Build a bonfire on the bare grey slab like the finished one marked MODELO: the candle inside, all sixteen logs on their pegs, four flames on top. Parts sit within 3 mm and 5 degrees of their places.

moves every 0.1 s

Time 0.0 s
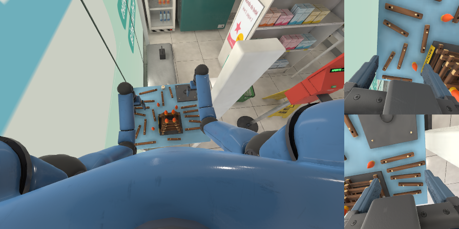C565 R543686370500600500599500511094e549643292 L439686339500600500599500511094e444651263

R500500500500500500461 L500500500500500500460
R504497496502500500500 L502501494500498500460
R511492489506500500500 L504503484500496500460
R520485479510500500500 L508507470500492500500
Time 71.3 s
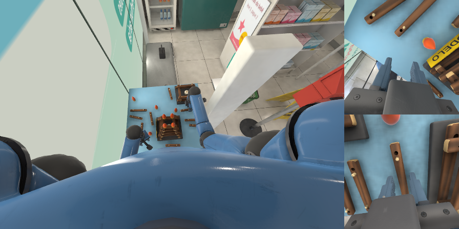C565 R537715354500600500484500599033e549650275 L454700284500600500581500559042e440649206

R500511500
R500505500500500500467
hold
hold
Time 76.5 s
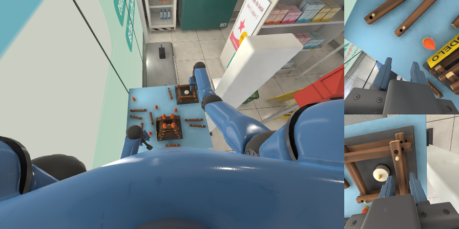C565 R546700392500600500599500514033e550627313 L454700284500600500581500559042e440649206

R499480471500480500500
R499484462500475500500
R499493457499472500500
R499502456499470500500
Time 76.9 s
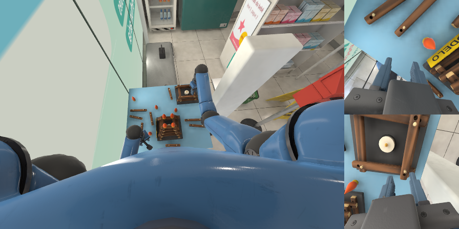C565 R545693377500600501588500547033e550640297 L454700284500600500581500559042e440649206

R499508456499469500500
R499511456499469500500
R499514456500470500500
R499516456500470500500
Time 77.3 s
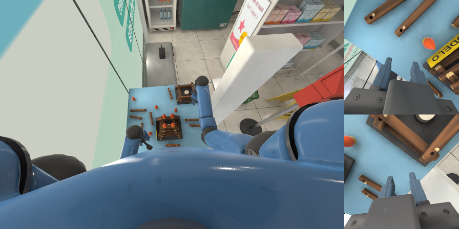C565 R545698357500600500557500582033e551649278 L454700284500600500581500559042e440649206

R499517456499470500500
R500517457499471500500
R500516459500472500500
R499514465500476500500
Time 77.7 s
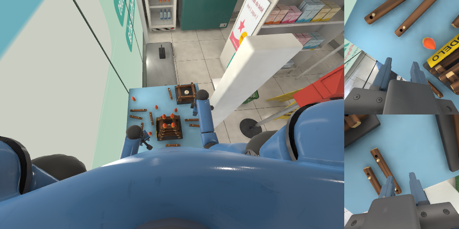C565 R545705338500600500515500599033e552654259 L454700284500600500581500559042e440649206

R499510475500483500500
R500506485500489500500
R500503494
hold
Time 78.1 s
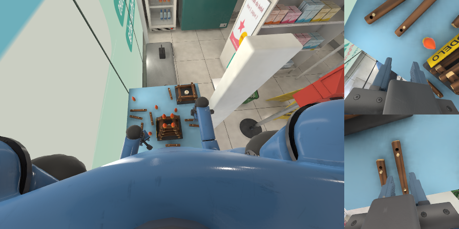C565 R544708331500600500496500600033e553654251 L454700285500600500581500559042e440649206

R500500500
hold
R500503499
R500511500
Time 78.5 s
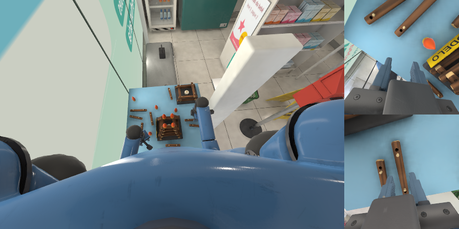C565 R544709331500600500497500600033e553654251 L454700284500600500581500559042e440649206

R500517500500501500500
R500518500
R500516500
R500509500
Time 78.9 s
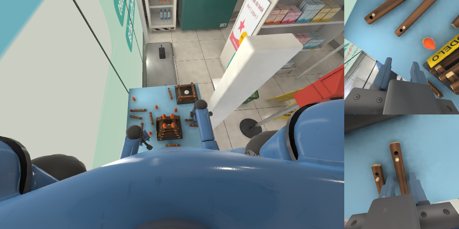C565 R544717331500600500497500600033e553654251 L454700284500600500581500559042e440649206

R500503500500500500467
hold
hold
R500500500
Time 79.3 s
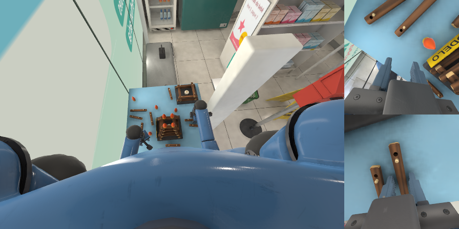C565 R544718331500600500497500600024e553654251 L454700284500600500581500559042e440649206

hold
hold
R499497502500501500500
R497488507500505500500
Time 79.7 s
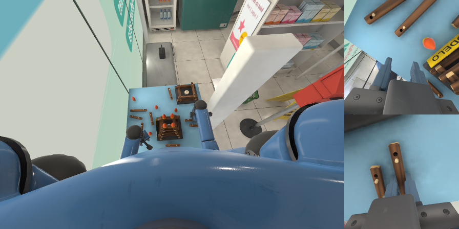C565 R544717331500600500498500600017e553654252 L454700284500600500581500559042e440649206

R495478515500511500500
R491470526499519500500
R488468536499525500500
R487473541500528500500
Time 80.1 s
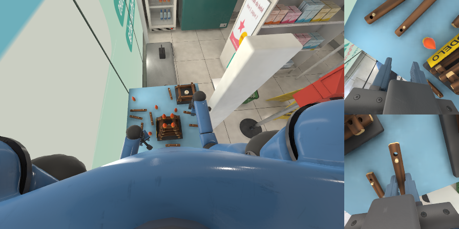C565 R541705342500600500525500597017e551653264 L454700285500600500581500559042e440649206

R486479542500529500500
R486483542500530500500
R486486542500530500500
R486490542501530500500
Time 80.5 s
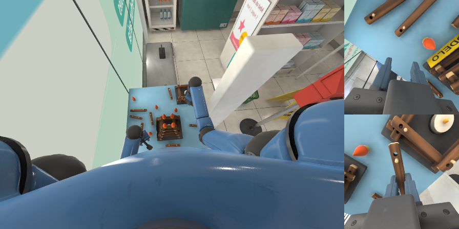C565 R534697361500600499566501575017e547647283 L454700284500600500581500559042e440649206

R486494542501530500500
R486497542500530500500
R487499542500529500500
R487502540501528500500
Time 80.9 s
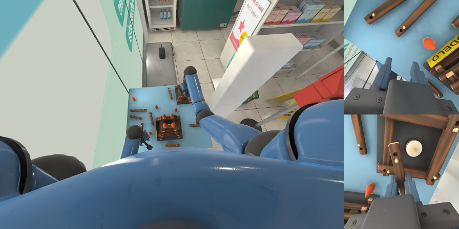C565 R528696380500600499592500538017e543636302 L454700284500600500581500559042e440649206

R489503534501524500500
R492503524501517500500
R495502514501511500500
hold
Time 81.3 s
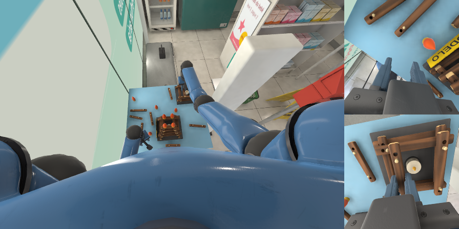C565 R525698391500600499599500511017e540625314 L454700284500600500581500559042e440649206

hold
hold
hold
R494501500
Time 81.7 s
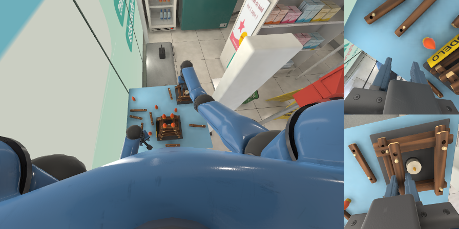C565 R524698391500600500599500510017e540625314 L454700284500600500581500559042e440649206

R489502499500501500500
R489503499
R492504499
R496505499
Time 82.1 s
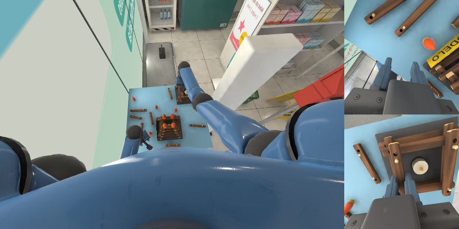C565 R520699391500600499600500509017e538623315 L454700284500600500581500559042e440649206

R499505500
R500505500
R500505500
R500505500
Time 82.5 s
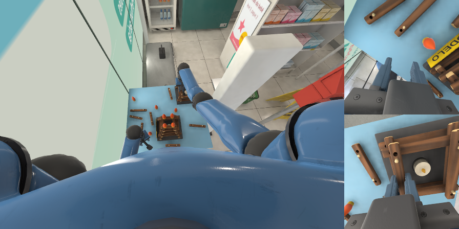C565 R520702391500600499600500509017e537622316 L454700284500600500581500559042e440649206

R500504500
hold
R500502499500499500500
hold
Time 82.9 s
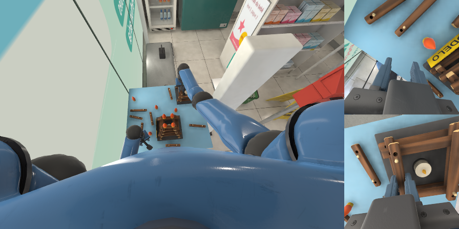C565 R520702391500600500600500510017e537622317 L454700285500600500581500559042e440649206

hold
R500500500500500500500
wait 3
R500500500500500500516
hold
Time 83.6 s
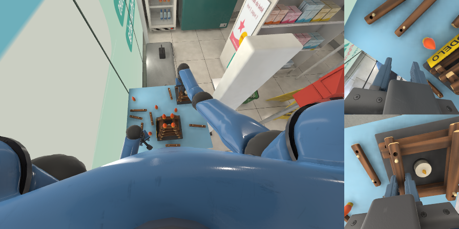C565 R520702391500600500600500510018e537622316 L454700284500600500581500559042e440649206

hold
hold
R500497499
R499490497500501500500
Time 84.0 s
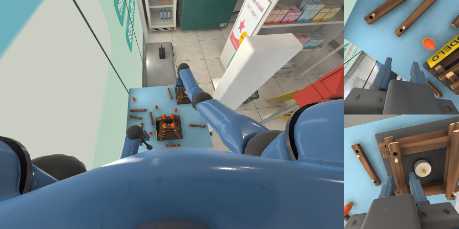C565 R520701391500600500600500509033e537622316 L454700284500600500581500559042e440649206

R496483489500503500500
R491479476500506500500
R486482464500509500500
R482492456500511500500
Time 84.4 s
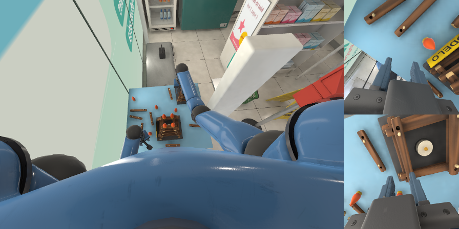C565 R515694379500600501600500499033e537634304 L454700284500600500581500559042e440649206

R480501454499512500500
R481507458499512500500
R484509465499510500500
R490508475499507500500
